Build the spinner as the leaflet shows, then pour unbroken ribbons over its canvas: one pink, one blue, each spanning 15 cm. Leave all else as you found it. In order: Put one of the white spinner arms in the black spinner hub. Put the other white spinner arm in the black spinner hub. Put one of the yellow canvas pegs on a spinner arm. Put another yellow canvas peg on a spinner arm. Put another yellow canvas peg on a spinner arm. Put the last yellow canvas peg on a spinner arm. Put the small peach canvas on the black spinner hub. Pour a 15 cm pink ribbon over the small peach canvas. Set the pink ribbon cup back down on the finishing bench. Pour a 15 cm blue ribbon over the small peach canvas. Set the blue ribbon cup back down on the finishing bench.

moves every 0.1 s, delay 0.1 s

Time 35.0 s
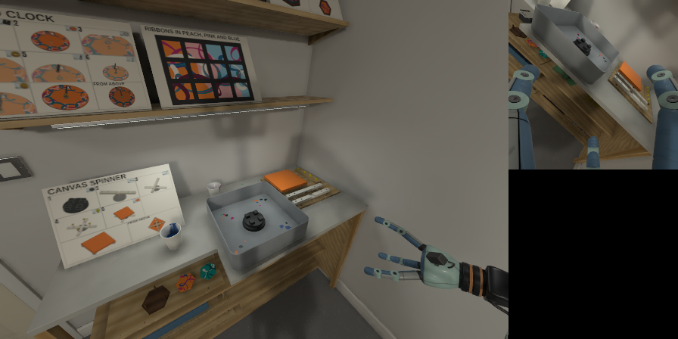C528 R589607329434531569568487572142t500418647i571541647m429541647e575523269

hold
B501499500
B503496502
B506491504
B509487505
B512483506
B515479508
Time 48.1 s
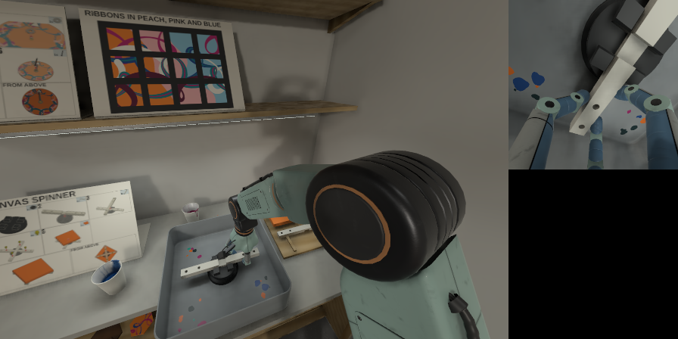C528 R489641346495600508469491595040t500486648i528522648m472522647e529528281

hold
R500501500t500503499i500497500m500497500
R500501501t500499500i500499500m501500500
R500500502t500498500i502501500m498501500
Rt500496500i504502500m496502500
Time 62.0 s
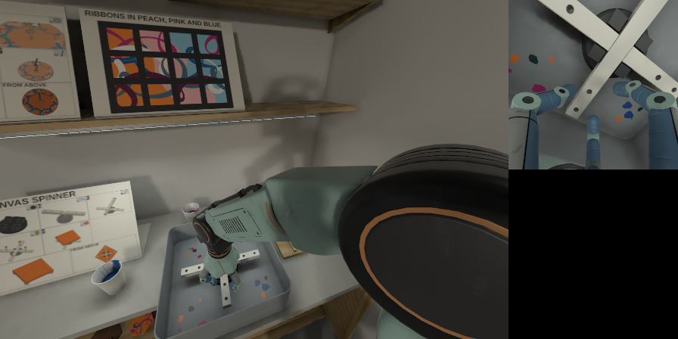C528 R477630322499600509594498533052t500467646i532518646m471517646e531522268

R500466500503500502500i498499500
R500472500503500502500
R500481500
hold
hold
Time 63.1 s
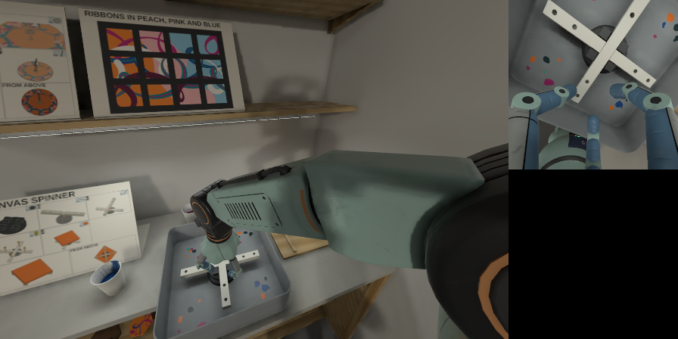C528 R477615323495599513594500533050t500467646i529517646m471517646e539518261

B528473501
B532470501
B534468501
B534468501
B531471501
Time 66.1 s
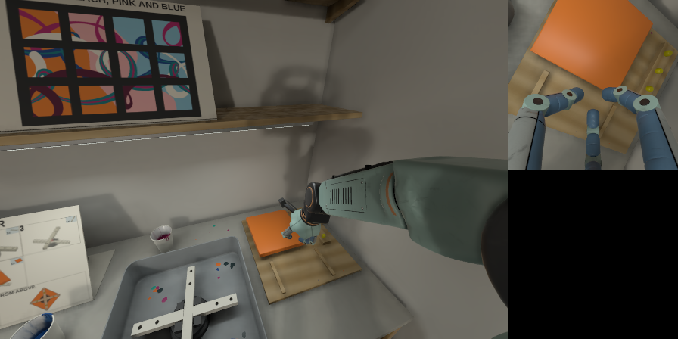C528 R541619355494593535595495531029t500477646i519511647m481511647e545517258

R545511525488501495500
R545515524486501496500
R544518524484501497500
R541520523485501498500
R536520520487501499500
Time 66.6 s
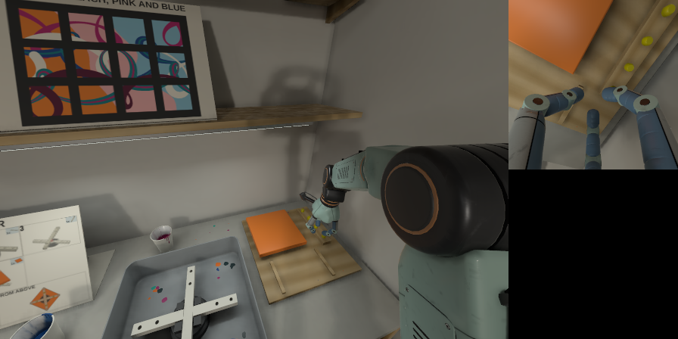C528 R563627366499599512595497531029t500477646i519511647m481511647e549524279

R524520513491500499500
R512520506495500499500
R504512502
R501504500
hold
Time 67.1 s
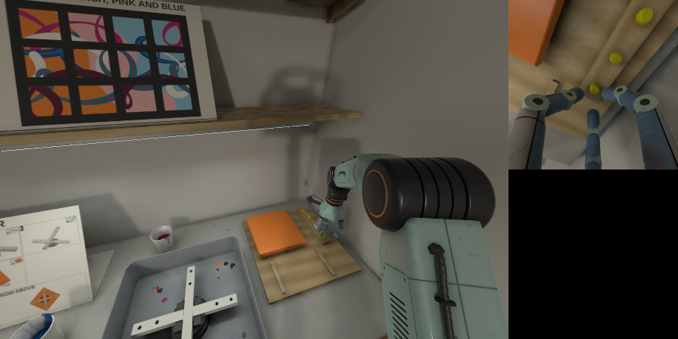C528 R572636371500600500595500531029t500477646i519511647m481511647e555535295

hold
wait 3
R499500499
hold
hold
hold
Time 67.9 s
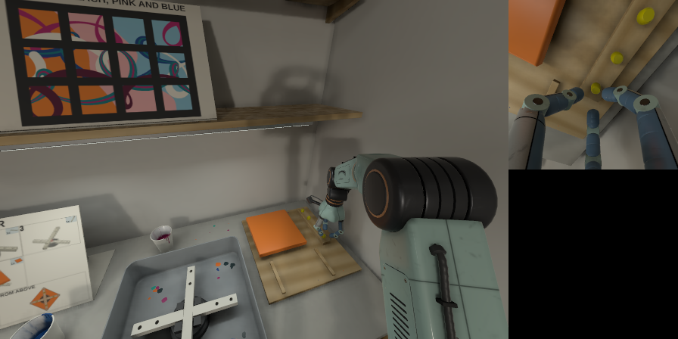C528 R572636370500600500595500531029t500477646i519511647m481511647e555534295

R500507503
R499514506
R499516505
R500513502
R500507500
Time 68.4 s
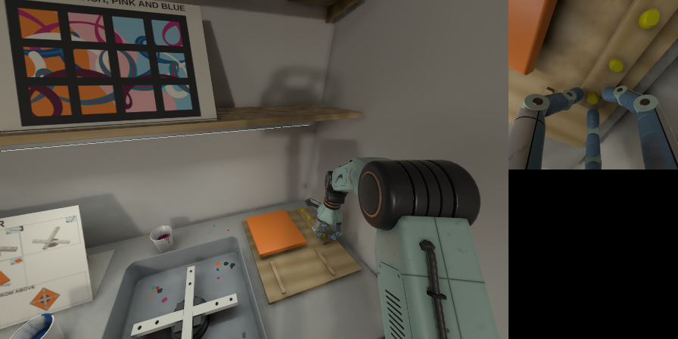C528 R572642372500600500595500531029t500477646i519511647m481511647e555537298

R500502500
hold
Ri501501500
Rt500505500i496498500m504498500
hold
R500500500t500505500m505498500
Rt500505500i496498500m505498500
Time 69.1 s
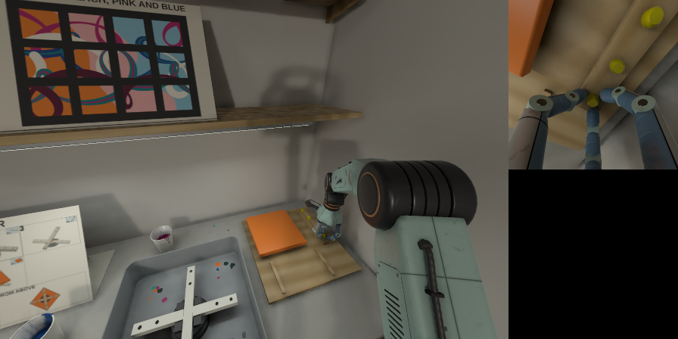C528 R572642372500600500595500531021t500482647i516510647m484509647e555537298

Rt500499500i495497500m505497500
Rm504497500
Ri495497500m505497500
Rt500499500i494496499m501500500
Ri494496499
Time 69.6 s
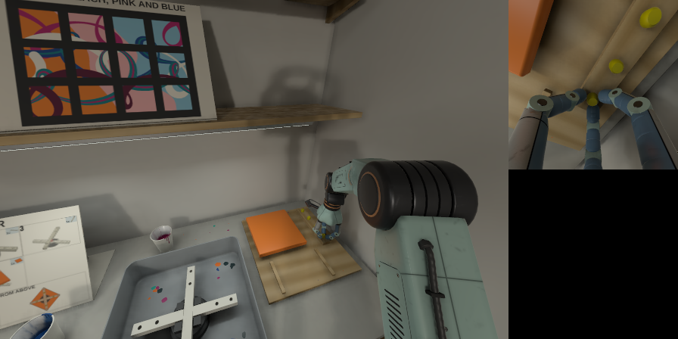C528 R572642372500600500595500531016t500481647i513508648m489506648e555537298

Ri493495499m500500499
R499502499t500501500i496497498m503498499
Rt500504498i493495495m507496496
Rt500507497i489492492m511494494
Rt500508496i488492492m512493493
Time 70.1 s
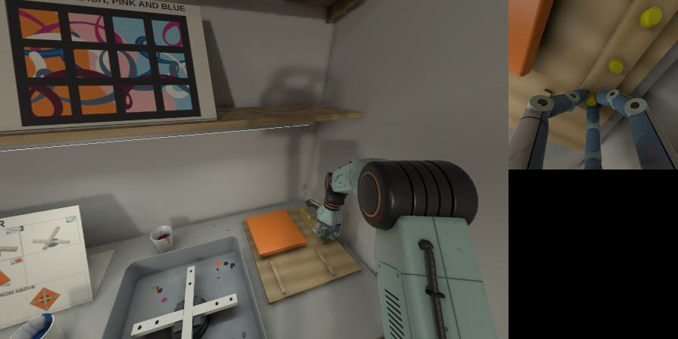C528 R572642372500600500595500531012t500483646i510507647m490506646e555537298

Rt500507497i489492493
Ri489493494m511494494
hold
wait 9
R499495500
R499488500
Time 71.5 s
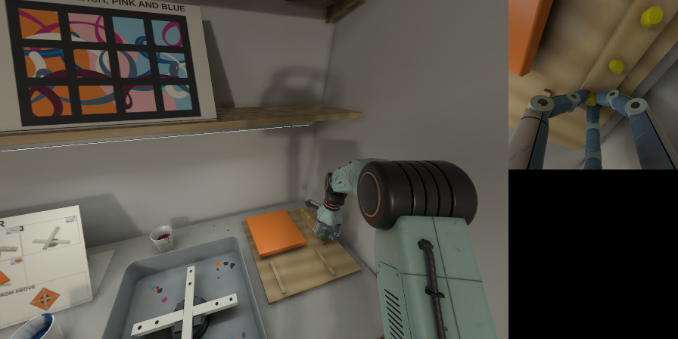C528 R572642372500600500595500531011t500483645i510507647m490505646e555537298

R498479499
R495474497502500500500t500506498i491494495m510496496
R483473490507500501500t500504499i492495496m508497497
R469475481511500501500
R460476477513500501500t500505498m508497496
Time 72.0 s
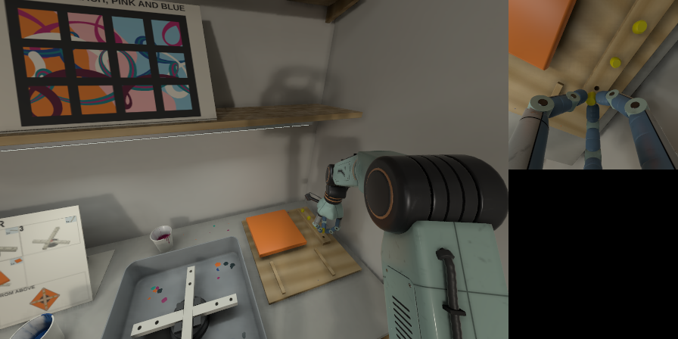C528 R568631370500600505595499531011t500482646i510506647m490505646e552531290

R457479476514500501500
R456483475512500502500
R455487474509500503500
R454492475506500504500
R454496475504499505500t500507497i490495495m509496495
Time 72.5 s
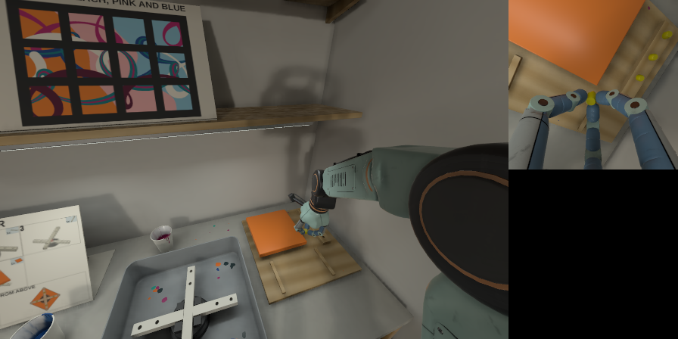C528 R543620356497596529595494529011t500482646i510506647m491505646e545517261

R454498475502499506500i489494494m510495494
R453498474502499506500t500508496i488494493m511495494
R454498475502499506500
R454498475502499506500
R453499475501499505500
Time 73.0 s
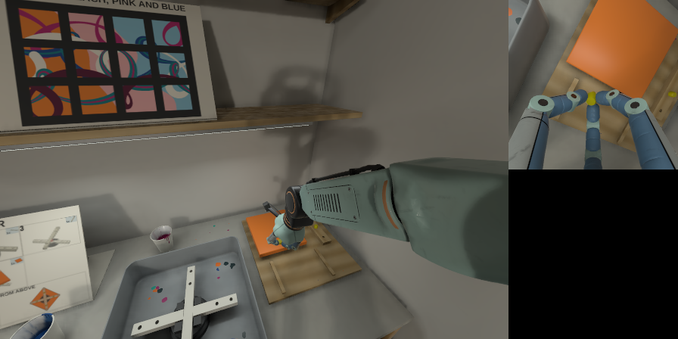C528 R520619344489593534595501530011t500483646i510507647m491505646e546515251

R453499475500499505500
R453499475499499504500
R452500475497499503500
R452501476496499502500
R452501476495499501500
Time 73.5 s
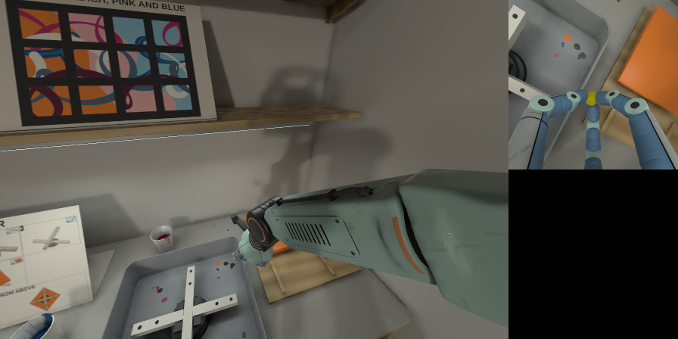C528 R494618330482592534595507531011t500483646i510507647m491505646e548515249

R453501476493499500500
R453502477492499500500
R452502477492499500500
R452502476492499499500
R453503476492499498500
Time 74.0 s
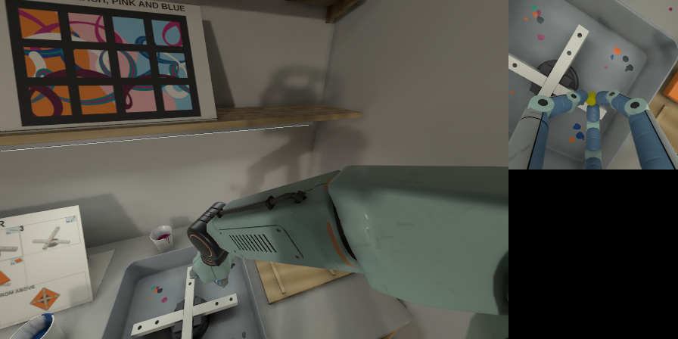C528 R465619314482596521594511532011t500483646i510507647m491505646e538517259

R455505477493500498500
R459508480493500497500
R465510483493500496500
R470513485493500494500t500506497i491494495m509496495
R473515487493500493500t500505498i492495496m507497496
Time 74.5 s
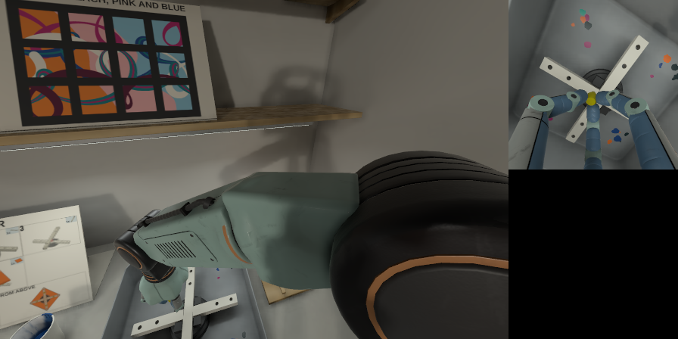C528 R444622303489599509595508530011t500483646i510507647m491505646e520524266

R477515489493500493500
R483513492495500494500
R491508496497500497500
hold
R500500500
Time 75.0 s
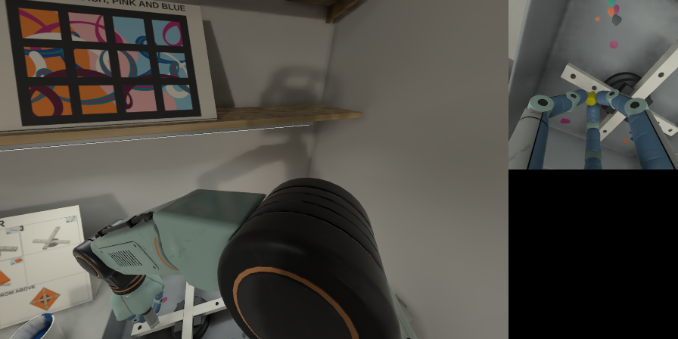C528 R435629298500600500595500530011t500483646i510506647m491505646e509530269

hold
R500501500
R501504501
R503508501
R502509501
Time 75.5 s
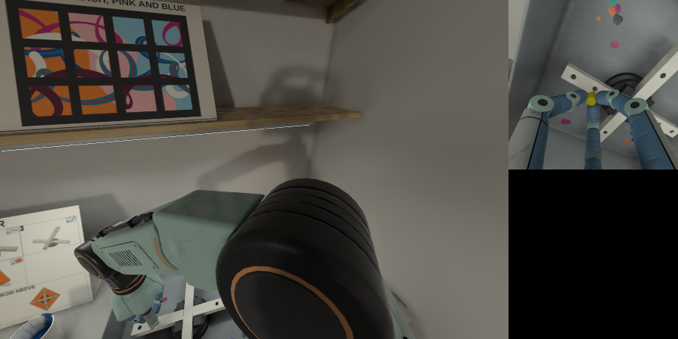C528 R435630298499600499595501530011t500483646i510506647m491505646e509531269

R500508501
R500508500
R500508500
R500508500
R500508500
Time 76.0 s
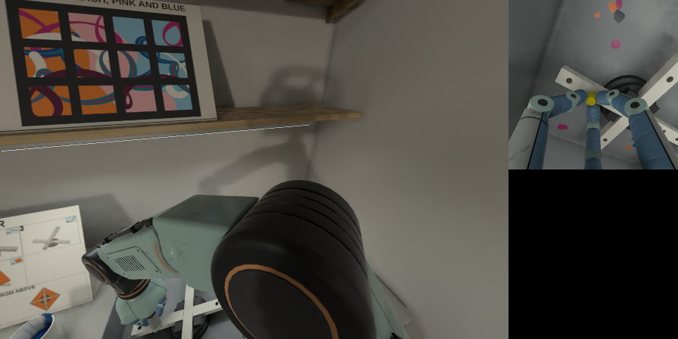C528 R435634298499600499595501530011t500483646i510506647m491505646e507532270

hold
R500502500
Rt501505498i491495495m507495496
Rt501506498i490495495m508495496
Rt501505498i492496496m507496497
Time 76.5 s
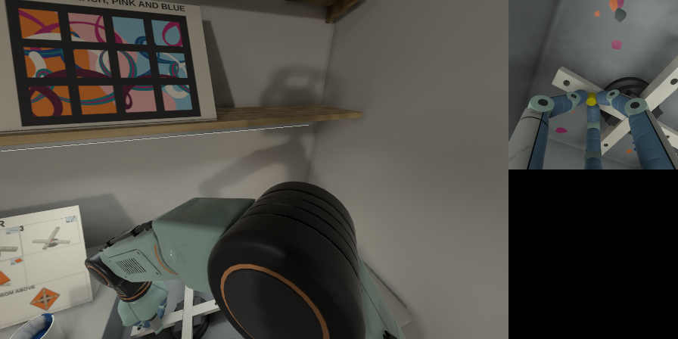C528 R435636298499600499595501530011t500483646i510507647m490506646e507532270

R500500500t500501499i498498499m502499499
Rt500499500i501500500m499501500
Rt500496500i503501500m498502500
Rt500495500i505502500m496503500
Rt500493500i510505499m491505499
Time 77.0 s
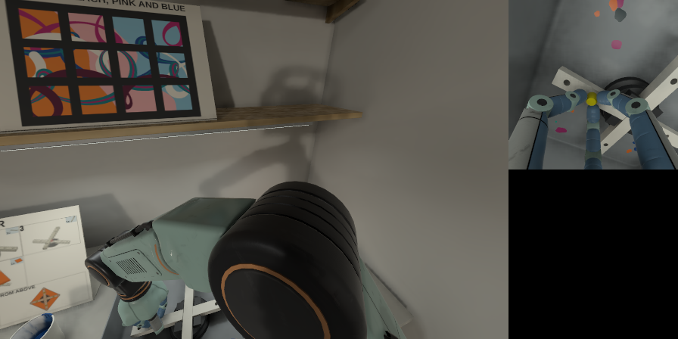C528 R435636298499600500595501530016t500480646i512508647m488507647e507532270

Rt500498501i510505500m493504500
hold
Ri502500500
R500499500i499499500
R500497500m499500500
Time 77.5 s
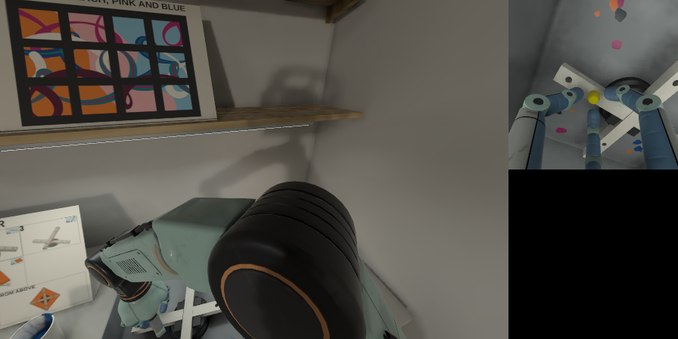C528 R435636298499600499595501530030t500477647i521513647m481511647e507532270

R502489501501500500500
R506480504502500502500
R519477511505499505500
R532479519508499508500
R539481524509500510500
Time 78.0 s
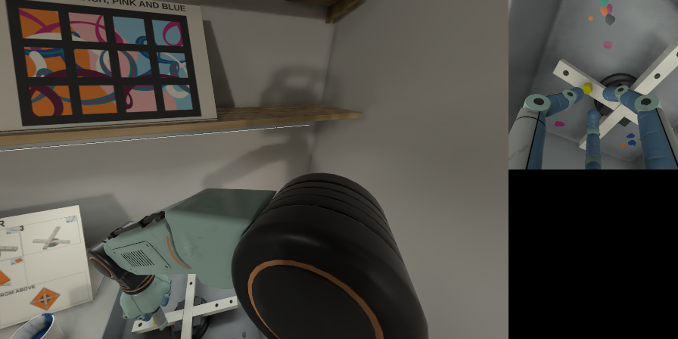C528 R441628302494600505595504531030t500477647i520511647m480511647e519525267

R541482525509500510500
R543485526509500508500
R542490527508500505500
R543494528507501502500
R543496528507501500500
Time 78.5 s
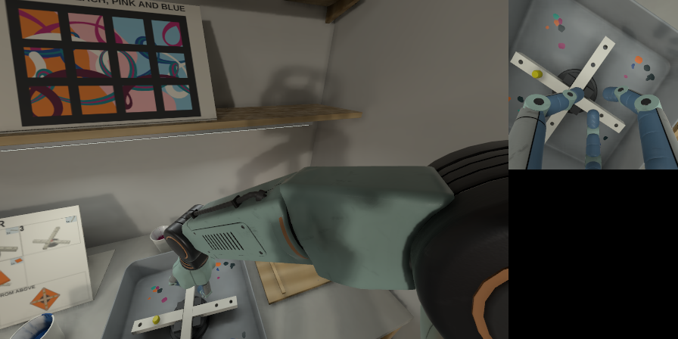C528 R461620316479596520594514532030t500477647i520511647m480511647e537518260

R544497528507501498500
R544498528506501498500
R544498529506501498500
R544499529505501498500
R544499529504501497500
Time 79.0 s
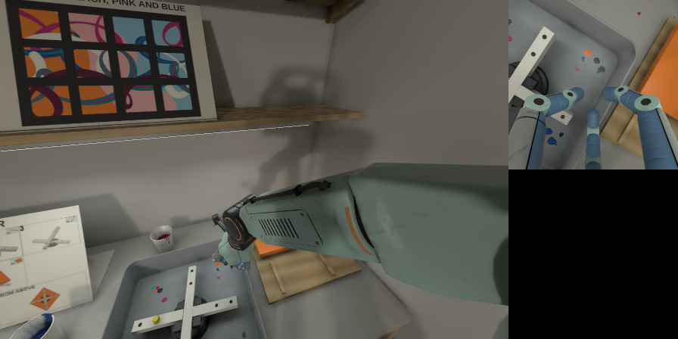C528 R488618333480593532594509532030t500477647i520511647m480511647e545516253

R544499529503501497500
R543500529502501496500
R543501529501501495500
R543501529500501495500
R543501530498501495500
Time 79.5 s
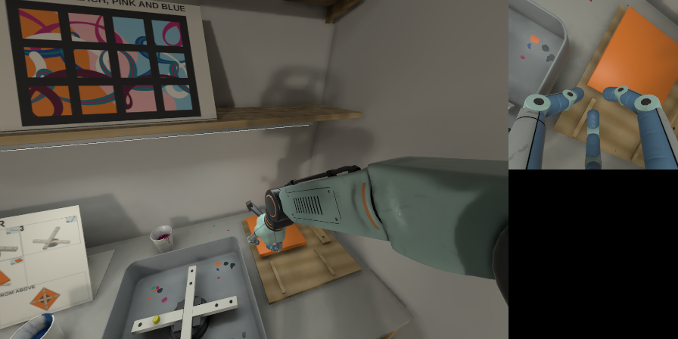C528 R512618349486592536595503531030t500477647i520511647m480511647e544516256

R544502530497501495500
R543503529497501495500
R543502529497501494500
R543503530496501494500
R543506530495500495500
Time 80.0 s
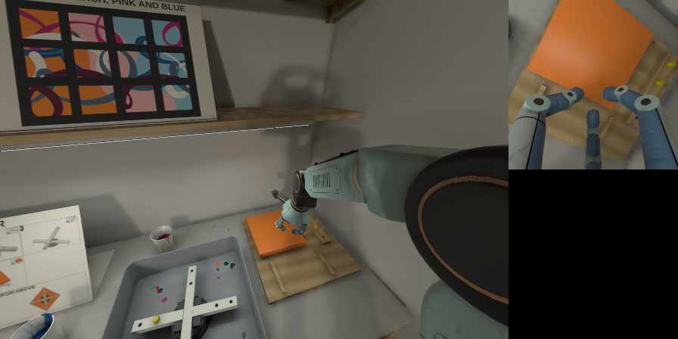C528 R536619365494595530595496530030t500477647i520511647m480511647e544521271

R542510529493500496500
R542514529490501497500
R540518528487501498500
R538520527486500498500
R534520524487500499500
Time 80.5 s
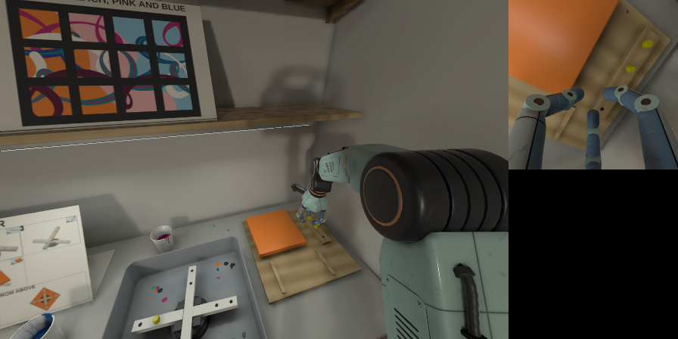C528 R557625378499599514595497531030t500477647i520511647m480511647e549530290

R523521516492500499500
R512520508496500499500
R504512502
hold
hold
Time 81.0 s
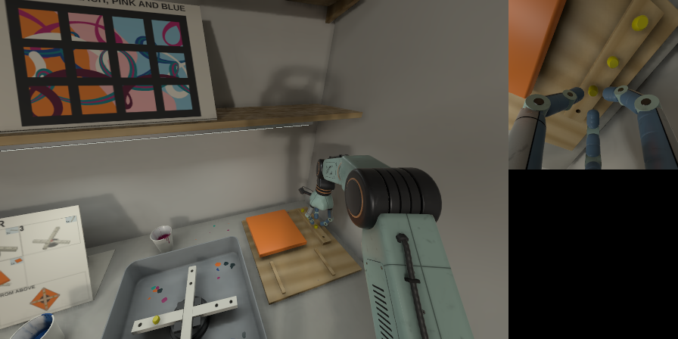C528 R568635385500600500595500531030t500477647i520511647m480511647e555544305

hold
R500507500
R500515500500501500500
R500517500
R500514499
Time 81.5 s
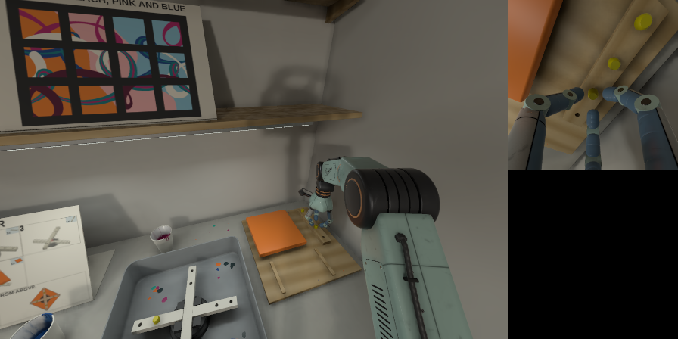C528 R568639385500600500595500530030t500477647i520511647m480511647e555545306

R500508500
R500502500
hold
hold
Rt500506500i496498500m504498500
hold
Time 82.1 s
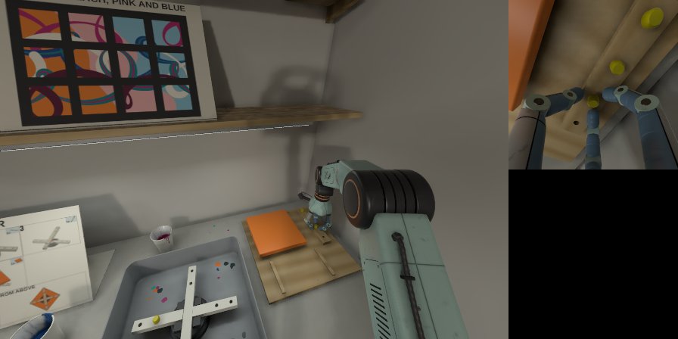C528 R568642385500600500595500530029t500478647i520511647m480511647e555545306

Rt500506500i496497500m504498500
Rt500506500i496497500m504498500
Rt500501499i495497500m504498500
Rm504498500
Ri494496499m504497500
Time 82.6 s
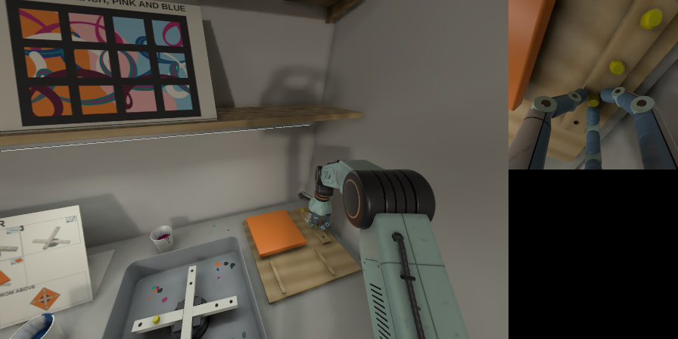C528 R568642386500600501595500530018t500483647i516510648m487508647e555545306

Ri494496499m505497500
Ri494496499m501500500
Ri494495499m500500499
Ri494495499
Ri493494498
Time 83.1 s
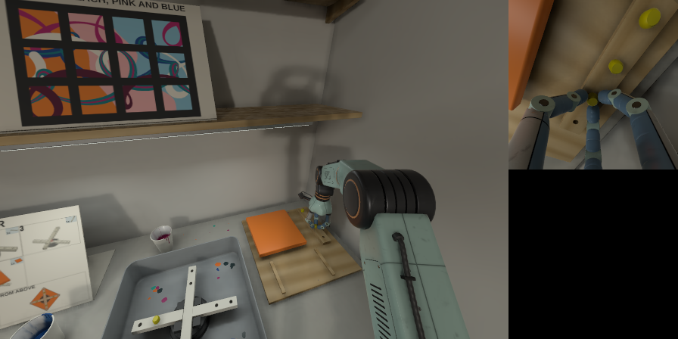C528 R568641386500600501595499530015t500483646i512509648m488507647e555545306

Rt500501500i495496497m503499499
Rt500504498i491493494m507496496
Rt500508497i488491492m511494494
Rt500508496i489492493m512494494
hold
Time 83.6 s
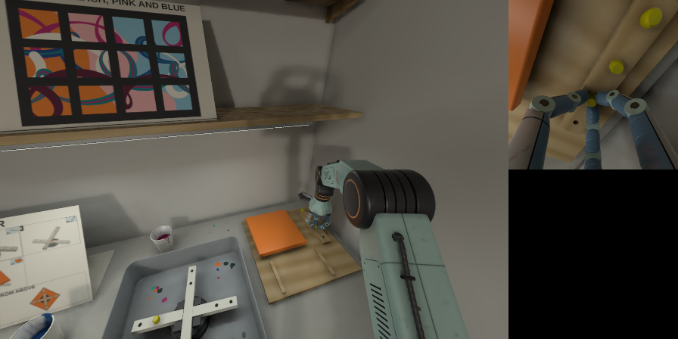C528 R568642385500600500595499530011t500484646i510507647m489506646e555545306

hold
R499495500
R499488500
R498479499501500500500
R495474497502500500500
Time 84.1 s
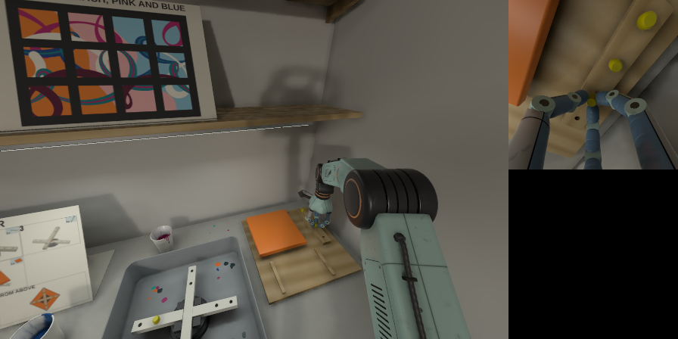C528 R567637385500600501595499530011t500484646i510507647m489506646e554543304

R482473489507500501500
R467475481511500501500
R458475476514500501500
R457479476514500501500
R456484475512500502500i489494494
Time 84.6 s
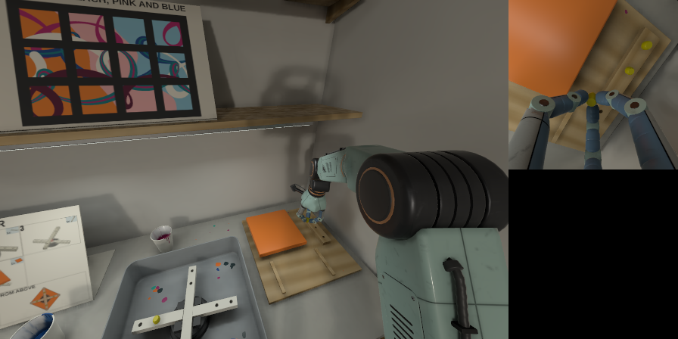C528 R553624377499598519595495530011t500484646i510506647m489505646e548530289

R454488475509499504500
R454492475506499505500
R454496475505499505500
R453498474504499505500
R453498474503499505500
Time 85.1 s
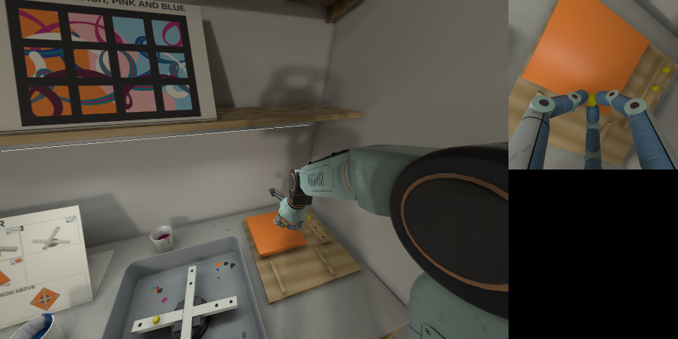C528 R524619362492594534595497530011t500484646i510507647m489506646e543519266

R453498475502499505500
R453499475501499505500
R453499475499499504500
R453500476497499502500
R452500476495499501500
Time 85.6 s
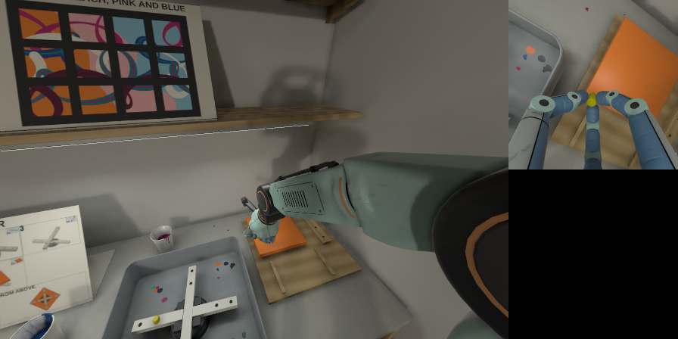C528 R498618349486593535595503531011t500484646i510507647m489505646e542517260

R451501476494499501500
R453502476493499501500
R453502476491500500500
R453503476491500499500t500508497i490494495m511494494
R452505477491499499500
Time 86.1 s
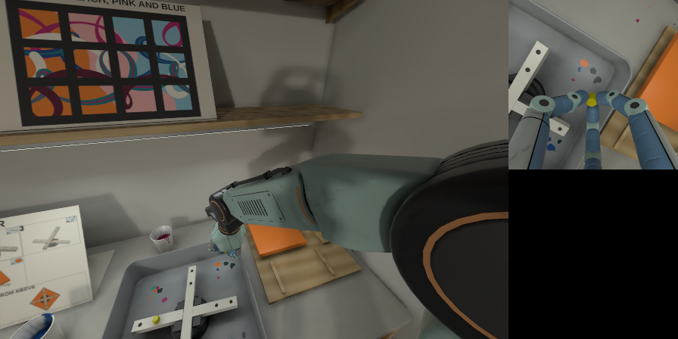C528 R472619334486597522595506531011t500484646i510507647m489505646e535520265

R458507480491499498500
R465510483491500496500
R470513485491500495500
R473515487491500494500
R478515490492500494500
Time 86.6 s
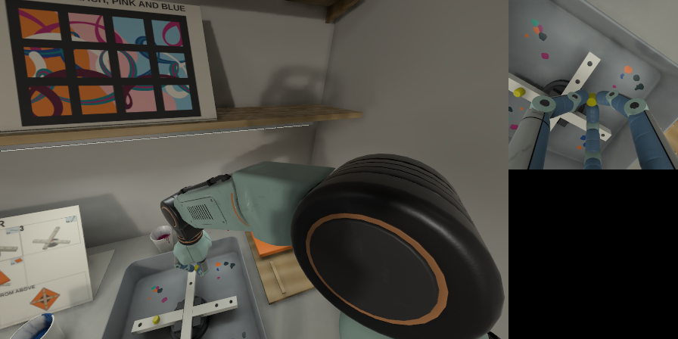C528 R453625325495600506595503530011t500484646i510507647m489505646e520527273

R482514492494500495500
R490508495497500497500
R497503498
hold
hold
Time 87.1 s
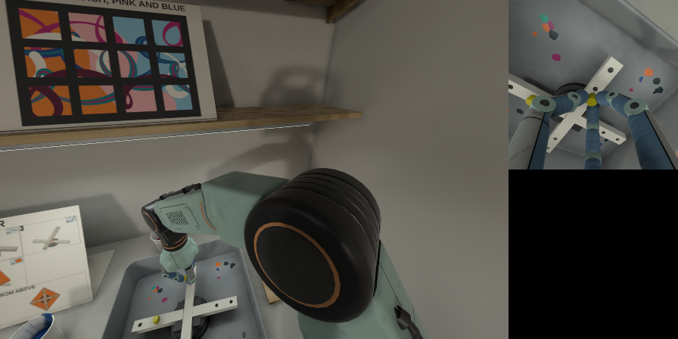C528 R449629322500600500595500530011t500484646i510507647m489505646e514531276

R501504502
R502508503
R502509502
R501508501
R500507500
